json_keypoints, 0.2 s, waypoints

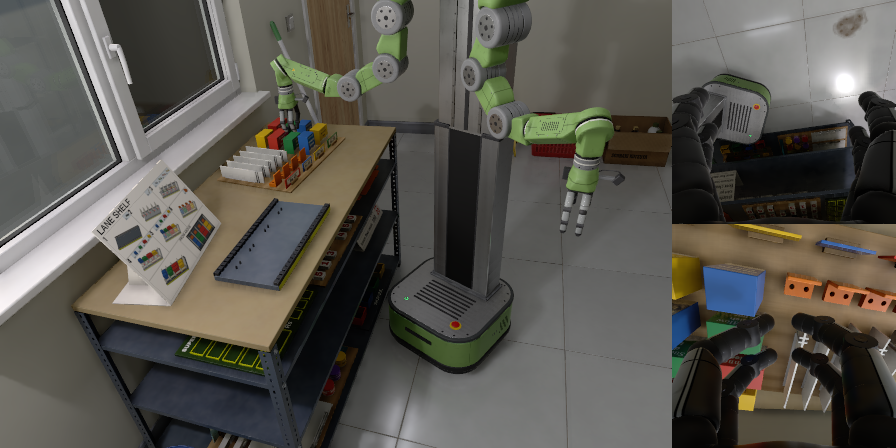R 226 -645 150, 1 0 -100, 86 52 1, 14, tips 18 -15 146, 18 15 147, -18 15 147, -18 -15 147. L 211 525 169, 1 0 -100, 97 26 1, 126, tips 18 74 147, 18 -74 147, -18 -74 147, -18 74 147. Base. Camera 1389 924 957, -54 -63 -56, -71 70 -10
{"right": {"points": [225.4, -645.6, 270.3, 211.3, -654.3, 150.2, 240.7, -636.6, 150.4], "thumb": [18.4, -15.5, 146.4], "index": [18.4, 14.8, 146.6], "middle": [-18.4, 14.9, 146.7], "ring": [-18.4, -14.7, 146.6]}, "left": {"points": [210.1, 525.1, 288.6, 281.2, 544.4, 169.0, 140.2, 506.3, 168.2], "thumb": [18.4, 74.0, 146.6], "index": [18.4, -74.1, 146.5], "middle": [-18.4, -74.1, 146.5], "ring": [-18.4, 74.1, 146.5]}, "base": [0.0, 0.0, 0.000]}

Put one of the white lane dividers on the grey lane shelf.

{"right": {"points": [225.7, -644.7, 270.5, 211.7, -653.7, 150.5, 240.9, -636.1, 150.6], "thumb": [18.4, -15.4, 146.4], "index": [18.4, 15.2, 146.8], "middle": [-18.4, 15.2, 146.8], "ring": [-18.4, -14.5, 146.8]}, "left": {"points": [210.8, 525.8, 288.3, 281.7, 544.9, 168.5, 140.6, 506.8, 168.0]}, "base": [-9.2, -26.7, 0.069]}
